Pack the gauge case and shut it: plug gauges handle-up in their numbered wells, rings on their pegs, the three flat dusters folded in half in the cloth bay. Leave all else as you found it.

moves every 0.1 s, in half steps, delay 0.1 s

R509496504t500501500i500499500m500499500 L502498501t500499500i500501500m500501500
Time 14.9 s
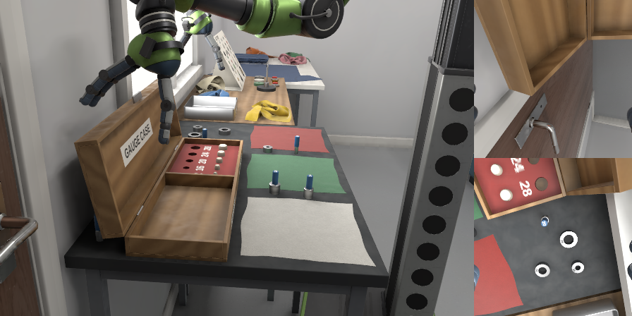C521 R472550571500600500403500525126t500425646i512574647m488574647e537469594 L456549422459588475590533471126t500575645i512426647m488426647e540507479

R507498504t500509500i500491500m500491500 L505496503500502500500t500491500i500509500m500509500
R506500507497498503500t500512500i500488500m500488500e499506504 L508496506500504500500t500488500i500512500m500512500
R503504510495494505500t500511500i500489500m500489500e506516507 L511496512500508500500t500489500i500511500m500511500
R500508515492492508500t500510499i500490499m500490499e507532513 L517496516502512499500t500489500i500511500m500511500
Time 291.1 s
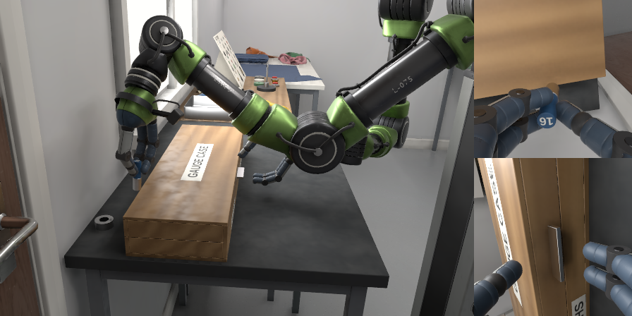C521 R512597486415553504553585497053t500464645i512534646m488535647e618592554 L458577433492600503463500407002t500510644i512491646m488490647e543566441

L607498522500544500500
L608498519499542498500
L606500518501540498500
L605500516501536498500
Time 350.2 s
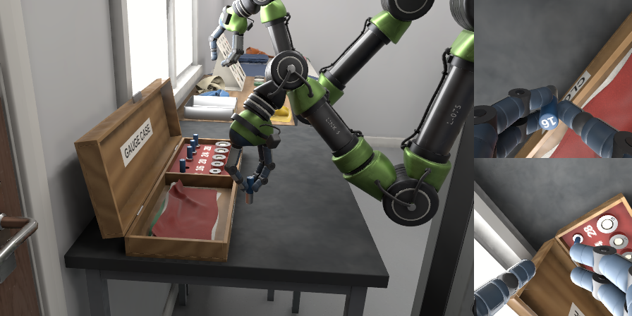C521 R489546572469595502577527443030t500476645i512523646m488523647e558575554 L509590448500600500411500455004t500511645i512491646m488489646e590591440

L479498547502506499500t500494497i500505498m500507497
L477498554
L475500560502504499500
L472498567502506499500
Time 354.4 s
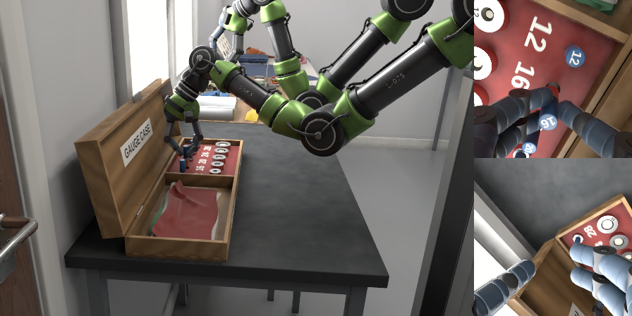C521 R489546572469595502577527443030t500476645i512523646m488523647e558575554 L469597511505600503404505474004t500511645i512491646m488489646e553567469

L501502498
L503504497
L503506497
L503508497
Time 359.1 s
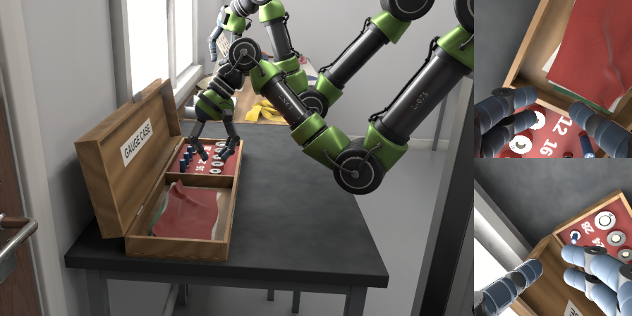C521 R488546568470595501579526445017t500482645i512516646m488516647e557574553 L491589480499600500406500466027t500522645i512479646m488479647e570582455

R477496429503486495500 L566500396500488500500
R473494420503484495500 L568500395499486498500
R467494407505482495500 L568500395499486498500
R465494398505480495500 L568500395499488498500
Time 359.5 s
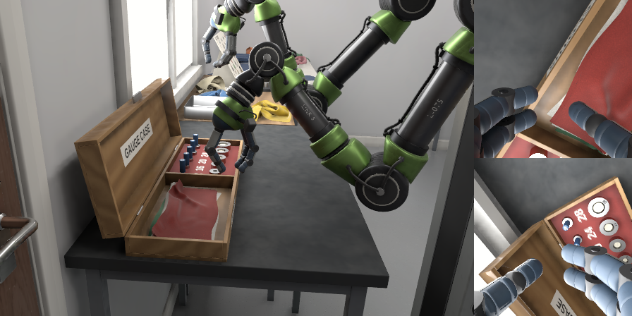C521 R484545557472596501584525452017t500482645i512516646m488516647e555573548 L501589464499600500409499460027t500522645i512479646m488479647e579587447

R462494388504478493500 L566500398499488498500
R458492381504476493500 L563500401498488501500
R457492377506474492500 L559500408498488501500
R457492375506474492500 L553500418498490501500
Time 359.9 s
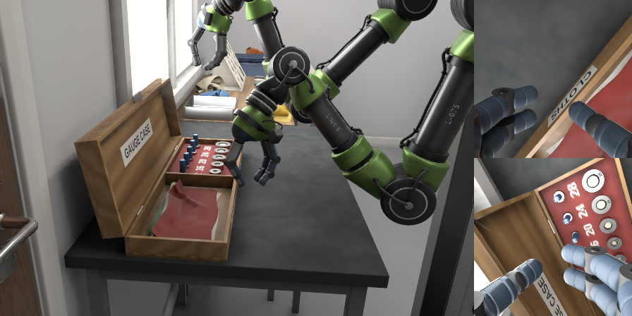C521 R478544539476597501590522463017t500482645i512516646m488516647e551569539 L512589448499600500412500453027t500522645i512479646m488479647e589590440

R458492381504474493500 L548500430499492498500
R460492386504476493500 L542500439499492498500
R463494398504478493500 L534500450
R465496408504478493500 L527500460498496501500
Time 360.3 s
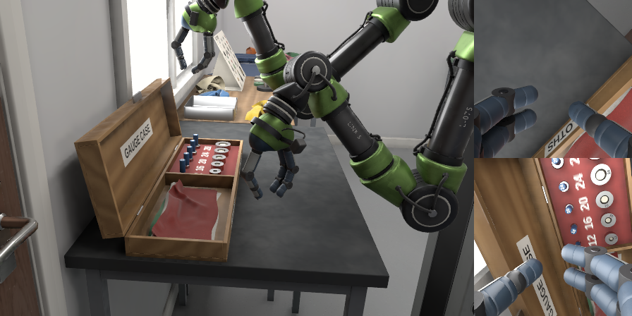C521 R471543519481598501595519477017t500482645i512516646m488516647e547563529 L520589436500600500414500449027t500522645i512479646m488479647e597592437

R464498416502482493500 L519500470498496501500
R461500423500486494500 L515500479
R458502428498490494500
R456504429498490494500
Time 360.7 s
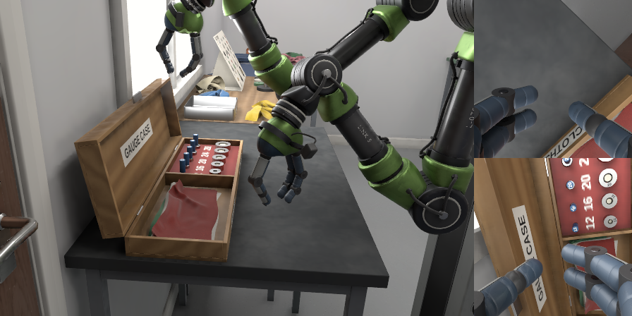C521 R465543506485599501598515487017t500482645i512516646m488516647e543558521 L523589431500600500415500447027t500522645i512479646m488479647e601592436

R456502433500490494500
R459504436500490494500 L502498501
R461504446500492494500
R462504458499492496500
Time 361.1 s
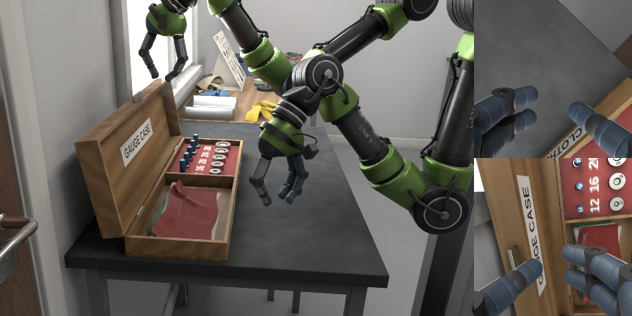C521 R458544494489599501599511492017t500482645i512516646m488516647e540551516 L523589431500600500415500447027t500522645i512479646m488479647e601592436

R461502471
R458504482
R458504490
R460508498500500500500
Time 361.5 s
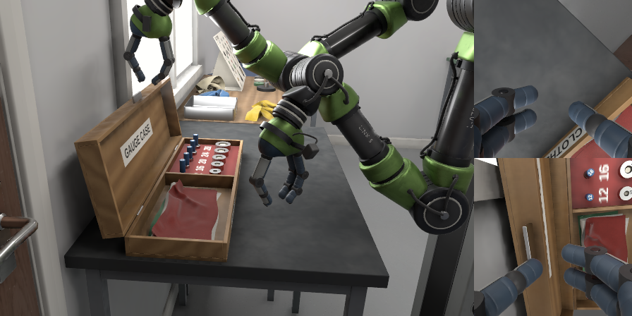C521 R451545489491600501599509495017t500482645i512516646m488516647e537545514 L523589431500600500415500447027t500522645i512479646m488479647e601592436

R468508502
R476512504
R485514504
R490516503
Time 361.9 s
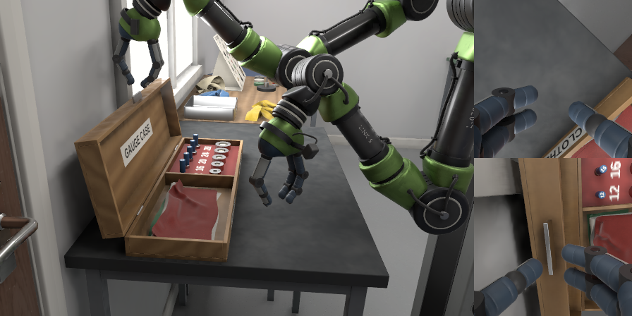C521 R445547489492600501600508495017t500482645i512516646m488516647e535541514 L523589431500600500415500447027t500522645i512479646m488479647e601592436

R497518503
R499520502
R501520502
R502520501
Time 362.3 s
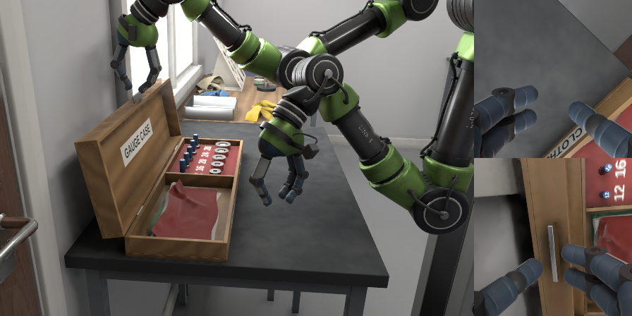C521 R444551489491600501599509495017t500482645i512516646m488516647e535542515 L523589431500600500415500447027t500522645i512479646m488479647e601592436

R502518501
R502516501
hold
hold
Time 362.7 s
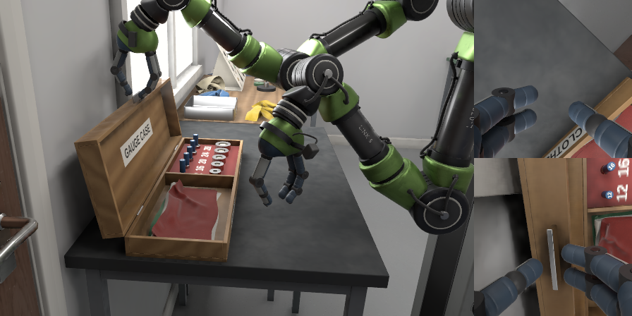C521 R444553489491600501599509495017t500482645i512516646m488516647e536543515 L523589431500600500415500447027t500522645i512479646m488479647e601592436

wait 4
R503498503
R503498505 L501498504
hold
hold
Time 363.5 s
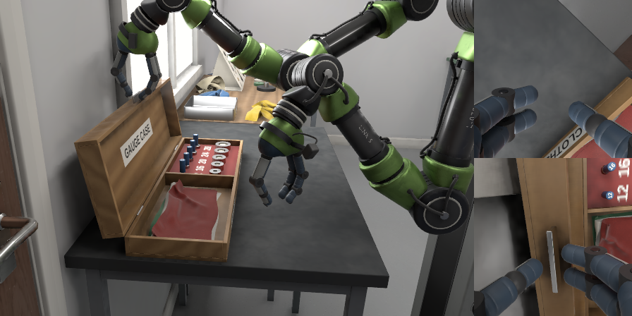C521 R444554489491600501599509495017t500482645i512516646m488516647e536544515 L523589431500600500415500447027t500522645i512479646m488479647e601592436

L503500503
hold
hold
Rt500504500i500496500m500496500 L502498501
Rt500505500m500495500
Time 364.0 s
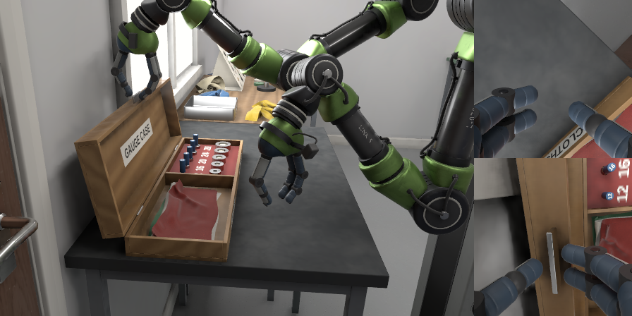C521 R444554489491600501599509495017t500482645i512516646m488516647e536544515 L523589431500600500415500447027t500522645i512479646m488479647e601592436

R503500503t500505500i500495500m500495500
Rt500505500i500495500m500495500
Rt500505500i500495500m500495500
Rt500505500i500495500m500495500
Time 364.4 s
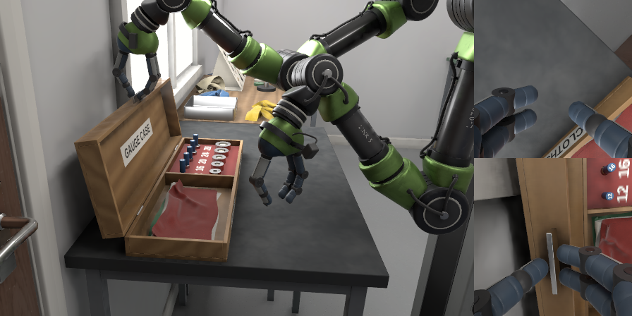C521 R444554489491600501599509495007t500488645i512511646m488511647e536544515 L523589431500600500415500447027t500522645i512479646m488479647e601592436

Rt500500499i500495500m500494500
Rt500503498i500498499m500497498
Rt500507496i500496497m500495497
Rt500511495i500494496m500493496
hold
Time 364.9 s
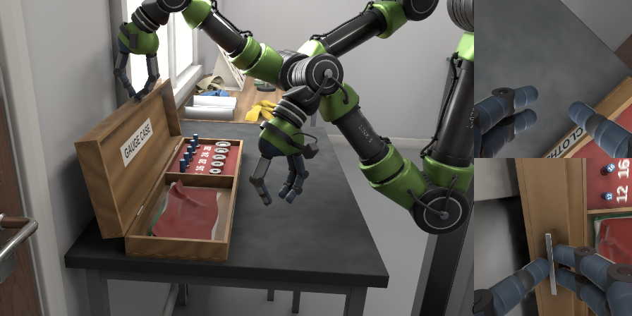C521 R444554489491600501599509495002t500489645i512509646m488508647e536544515 L523589431500600500415500447027t500522645i512479646m488479647e601592436

R502498501
R504500501t500509497
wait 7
R506498500
R512498499499500502500
R518496499
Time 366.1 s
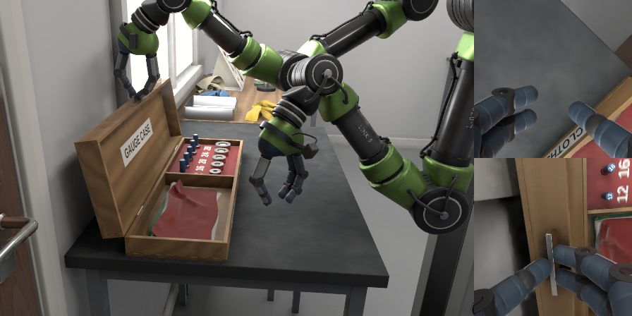C521 R444554489491600501599509495001t500490645i512508646m488508646e536544515 L523589431500600500415500447027t500522645i512479646m488479647e601592436

R524496498499500504500
R529496499500500506500
R532496498500500508500
R539496498501500510500
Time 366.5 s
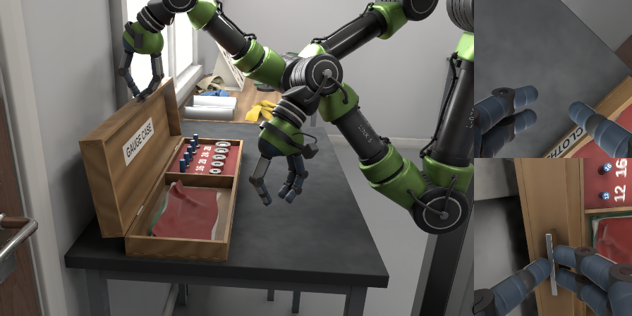C521 R447553489489599500599511495001t500490645i512508646m488508646e538547515 L523589431500600500415500447027t500522645i512479646m488479647e601592436

R545496497501500512500
R547496498502500514500
R549498497502500514500
R549500497502500516500
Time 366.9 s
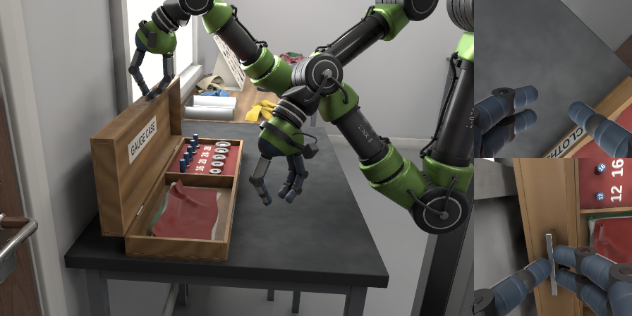C521 R453553489482598501598518495001t500490645i512508646m488508646e543554515 L523589431500600500415500447027t500522645i512479646m488479647e601592436

R549502497502500516500
R549504497500500516500
R549504497500500516500
R549506497501500518500
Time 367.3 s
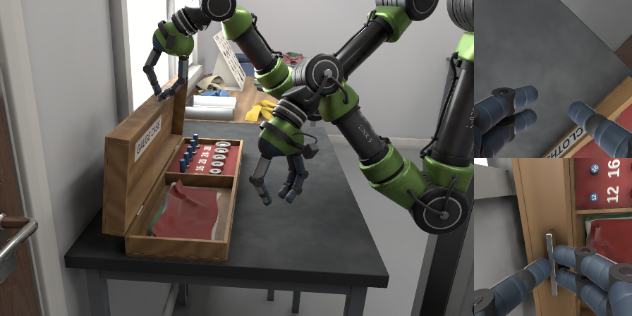C521 R460553489474596501596526495001t500490645i512508646m488508646e550562515 L523589431500600500415500447027t500522645i512479646m488479647e601592436

R547508498501500518500
R547508498501500520500
R547510498501500520500
R547512498502500522500
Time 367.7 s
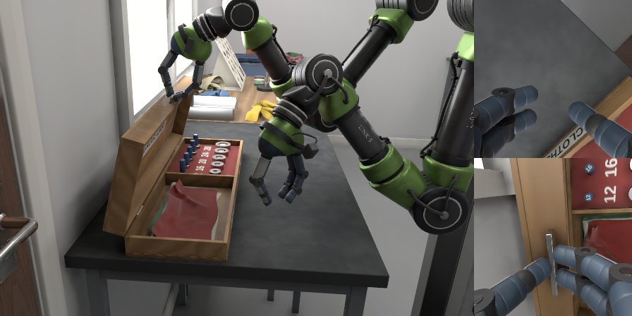C521 R467554488464593501593536495001t500491645i512508646m488508646e558569516 L523589431500600500415500447027t500522645i512479646m488479647e601592436

R547514498502500522500
R547516498502500522500
R545516499502500522500
R545518499502500522500
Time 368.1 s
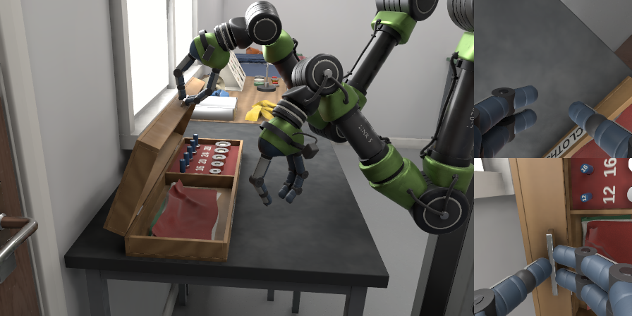C521 R474556488453588502588548495001t500491645i512508646m488508646e568577518 L523589431500600500415500447027t500522645i512479646m488479647e601592436

R543520499502500522500
R543522499502500524500
R543522497502500524500
R541524498502500522500
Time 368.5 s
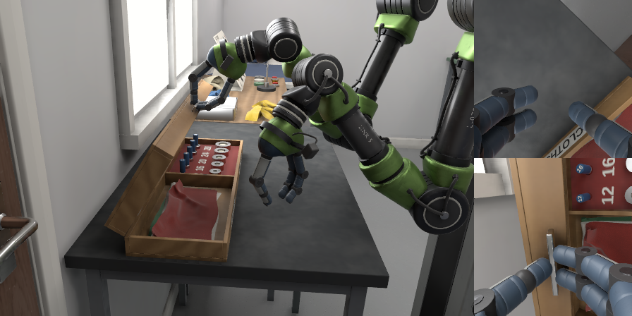C521 R481559487442581503581558496000t500491645i512508646m488508647e579583521 L523589431500600500415500447027t500522645i512479646m488479647e601592436

R537522499502500522500
R533522500501500520500
R529520499501500518500
R525518500500500516500
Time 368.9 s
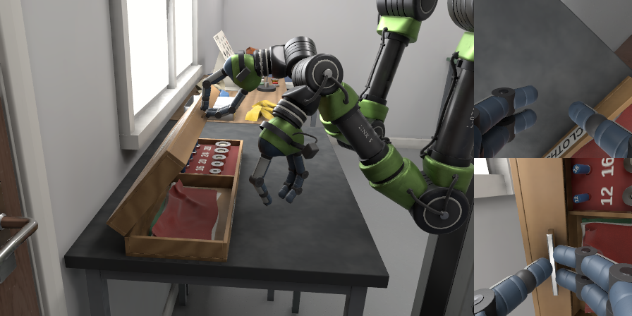C521 R487562487432573503573568496000t500491645i512509646m488508647e590588527 L523589431500600500415500447027t500522645i512479646m488479647e601592436

R523516500502500514500
R518514499501500512500
R515510500
Ri500494498m500492496
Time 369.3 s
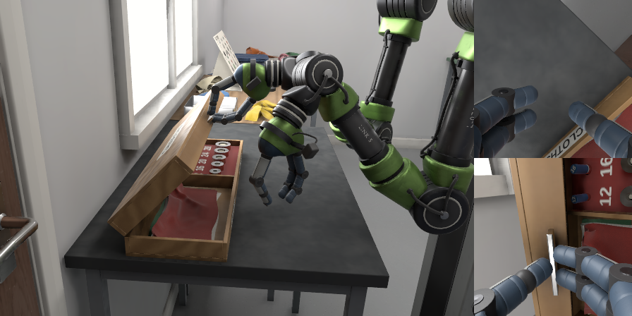C521 R490565487426567504567574496000t500491645i512509646m488508647e596590531 L523589431500600500415500447027t500522645i512479646m488479647e601592436

hold
R502500501
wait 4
R501500502
hold
hold
R501502502501500502500t500504498i500497499m500496498
R502502501t500499500i500499500m500499500
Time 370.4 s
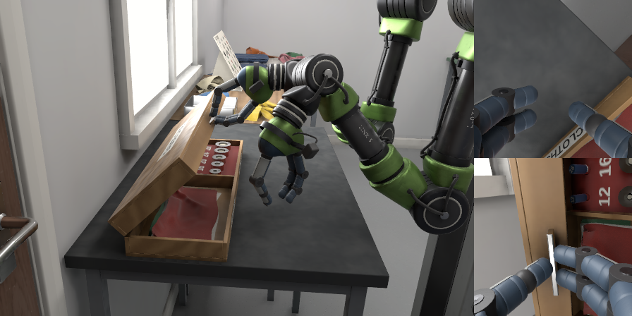C521 R491566487425566504566575496000t500491645i512509646m488509646e598590532 L523589431500600500415500447027t500522645i512479646m488479647e601592436

R502504501501500504500t500498500i500502500m500501500
R504504501t500497500i500503500m500503500
Rt500497500i500504500m500504500
R506502500499500502500t500492500i500508500m500509500
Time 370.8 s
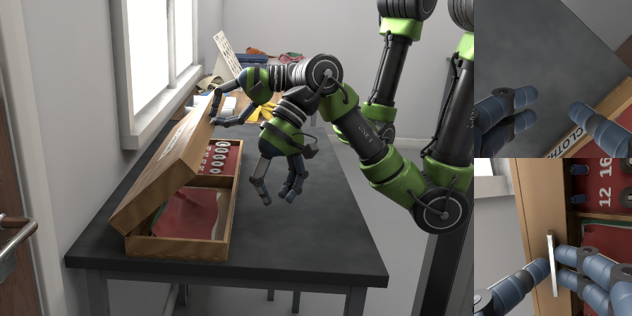C521 R491566487424565504565576497004t500489645i512511646m488510646e599591533 L523589431500600500415500447027t500522645i512479646m488479647e601592436

R506502500499500502500t500484500i500518500m500518500
Rt500479500i500525499m500526499
R504502501501500504500t500483500i500526498m500526498
R504502501i500520498m500520497
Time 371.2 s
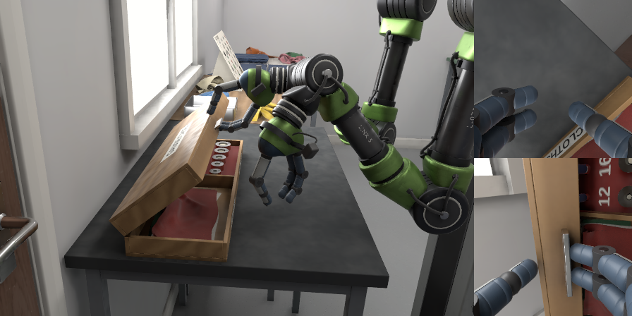C521 R492567487423564504564577496043t500471645i512531646m488532646e600591534 L523589431500600500415500447027t500522645i512479646m488479647e601592436

R504502501i500512499
R504502501499500502500m500504499
R504500501i500499500m500499500
R506502500499500504500i500495501m500495501
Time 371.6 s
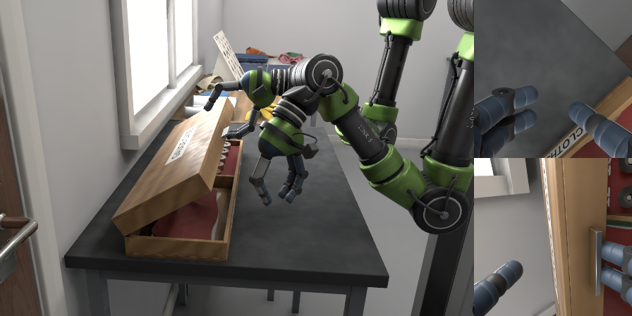C521 R492568487423563504563577497066t500465645i512548645m488547644e600591534 L523589431500600500415500447027t500522645i512479646m488479647e601592436

Ri500493501m500492502
R506502500501500504500i500491501m500490502
R504502501i500490501m500489502
R504502501501500502500i500490501m500489501
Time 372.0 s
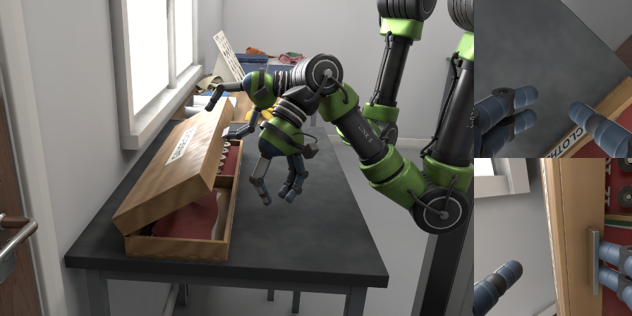C521 R493568487421562504562579496062t500465645i512544646m488543646e602591535 L523589431500600500415500447027t500522645i512479646m488479647e601592436

R504502501501500502500i500491501m500490501
R504502501i500493500m500491500
R502502501501500502500i500494500
R502500501i500496500
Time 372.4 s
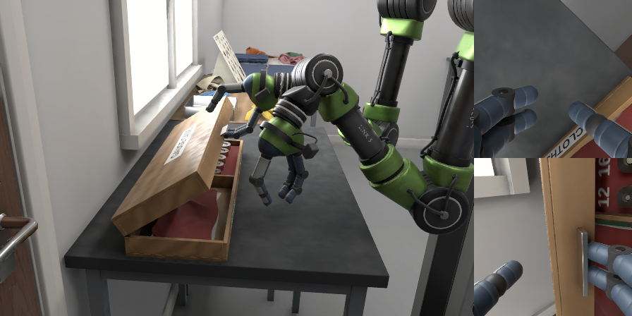C521 R494569487421561504561579497053t500465645i512535647m488535647e602591536 L523589431500600500415500447027t500522645i512479646m488479647e601592436

hold
Ri500498500
Rm500497499
Ri500499499m500498499
R502500501
R504502501499500502500i500500499
R509506502m500499499
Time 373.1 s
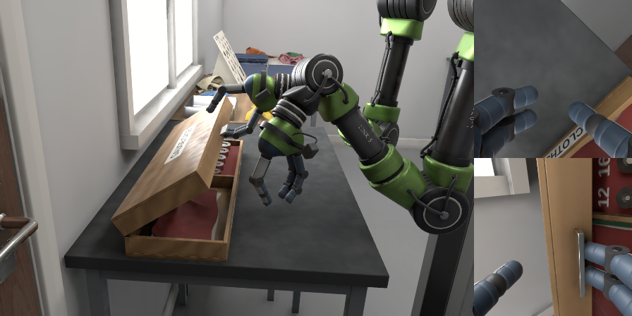C521 R494569487421561504561579497051t500465645i512533646m488533647e603592536 L523589431500600500415500447027t500522645i512479646m488479647e601592436

R511510501i500501500
R515516500501500502500i500502501
R516520500m500499500
R521524501501500504500m500499500
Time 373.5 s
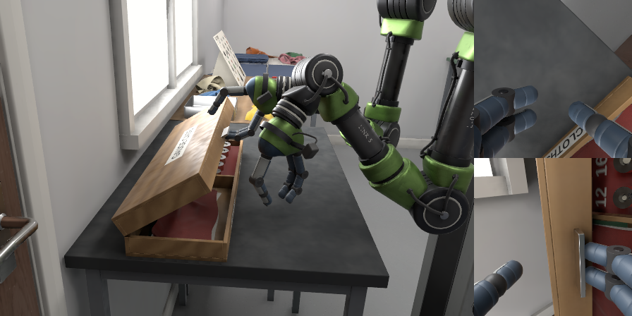C521 R495570487420560504560580496052t500465645i512534646m488533646e604592537 L523589431500600500415500447027t500522645i512479646m488479647e601592436

R521528501i500499500m500499500
R521532501501500504500m500499500
R520534499501500504500
R518534499499500504500
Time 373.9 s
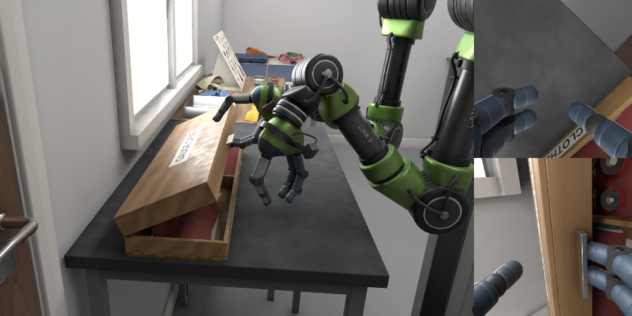C521 R498575487419558504558581497053t500465645i512535647m488535646e608592540 L523589431500600500415500447027t500522645i512479646m488479647e601592436

R518536499499500504500
R516536500
R515536500501500504500
R513536501m500498500
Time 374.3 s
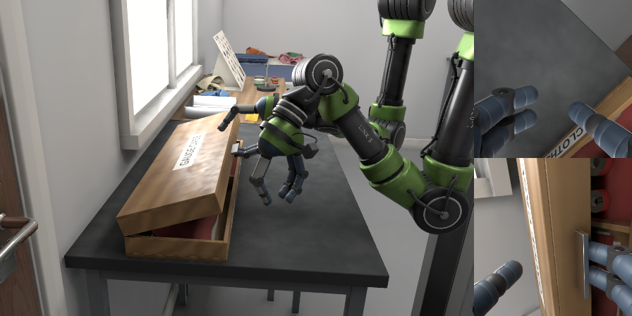C521 R500581486418557504557582497053t500465645i512535647m488535646e611592544 L523589431500600500415500447027t500522645i512479646m488479647e601592436

R513534501501500504500
R511532501i500499499
R510530499
R508528500499500502500i500498499
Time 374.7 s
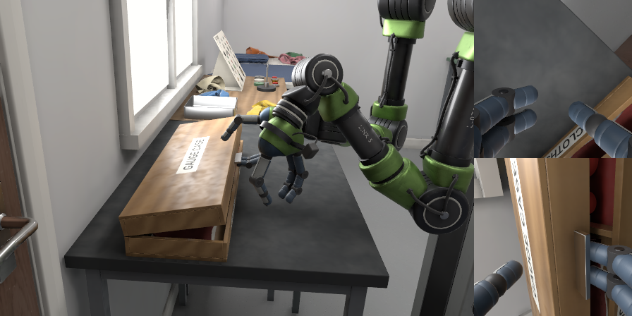C521 R502587486417555504555583497053t500465645i512535647m488535647e613592546 L523589431500600500415500447027t500522645i512479646m488479647e601592436

R506524500499500502500
R506522500i500498500m500497500
R504518501501500502500
R504514501i500498500
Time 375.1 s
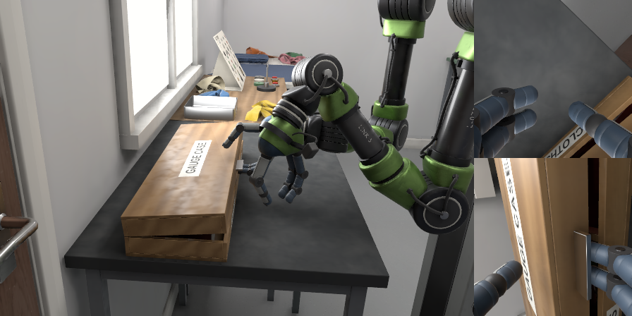C521 R503591486416554504554584497053t500465645i512535646m488535647e614592548 L523589431500600500415500447027t500522645i512479646m488479647e601592436

R504512501501500502500
R502510501m500497500
R502510501501500502500
R502508499i500497500
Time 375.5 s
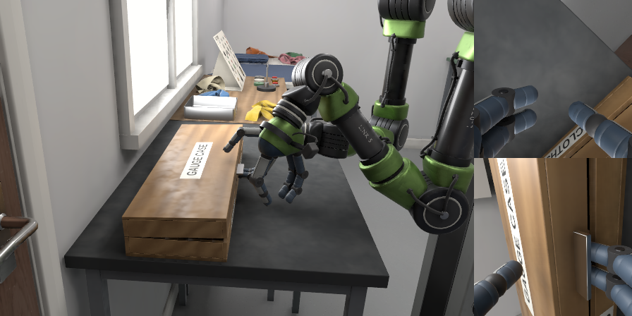C521 R503594486416553504553585497053t500465645i512535646m488535647e615592548 L523589431500600500415500447027t500522645i512479646m488479647e601592436

R502508499
R502506499
R502506501
R502506501
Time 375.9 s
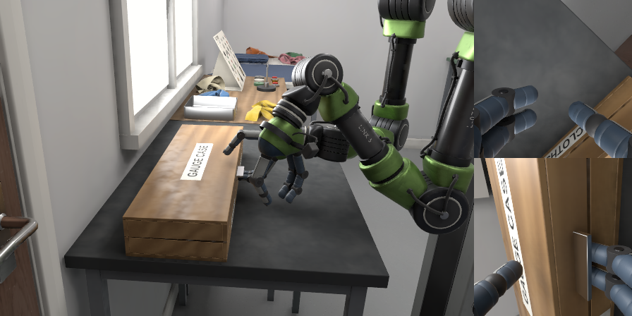C521 R503595486415553504553585497052t500465645i512534646m488534647e615592549 L523589431500600500415500447027t500522645i512479646m488479647e601592436

R502506501i500498500
R502504499
R502504499
R502504499i500501500m500501500
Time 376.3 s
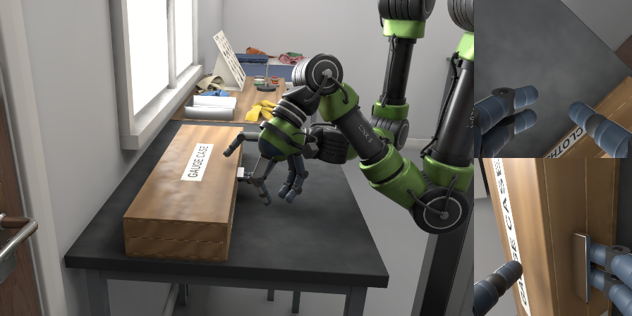C521 R503596486415553504553585497051t500465645i512533647m488533647e615592549 L523589431500600500415500447027t500522645i512479646m488479647e601592436

Rm500502500
hold
R502500501i500501500
hold
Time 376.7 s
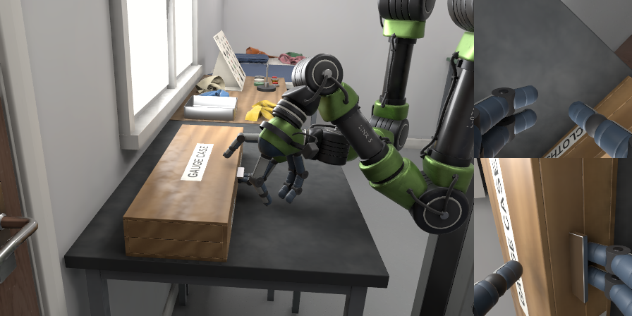C521 R503597486415553504553585497052t500465645i512534646m488534647e615592549 L523589431500600500415500447027t500522645i512479646m488479647e601592436

hold
R511498501t500492500i500509500m500509500 Lt500509500i500491500m500491500
R518498499t500483500i500517500m500517500 Lt500518500i500482500m500482500
R533498500t500483500i500518500m500518500 Lt500525500i500475500m500475500
R545498499t500488500i500512500 Lt500524500i500475500m500475500
R557498497 Li500483500
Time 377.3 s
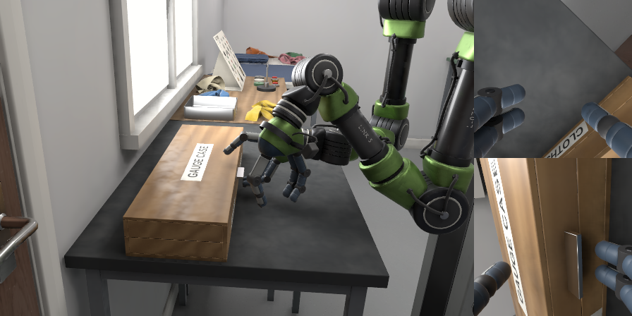C521 R506597486415553504553585497079t500451645i512548647m488548647e616592550 L523589431500600500415500447057t500538645i512464647m488464647e601592436

R564494498
R556476502 Lt500503500
R545456507
R530438511
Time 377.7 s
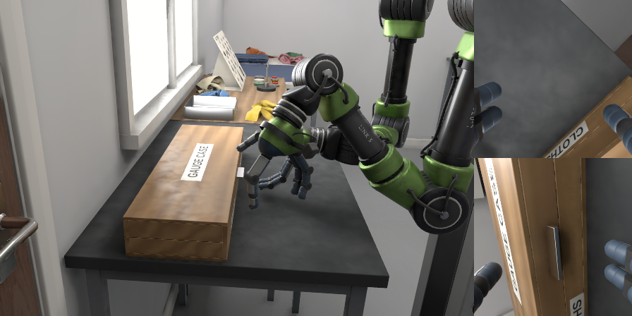C521 R515596486415553504553585497090t500446645i512553647m488553647e618592555 L523589431500600500415500447089t500554645i512447647m488447647e601592436

R520430513
R514432513
R511440512
R509454510
